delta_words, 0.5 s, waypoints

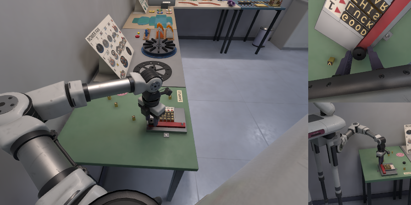R -11 519 388, 1 100 -1, 73 -1 -68, 38. Base. Camera 573, 0 72 69, 100 0 0

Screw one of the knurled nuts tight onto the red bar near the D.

R left 1 ccw 20 tipleft 1 close 15 B500500500
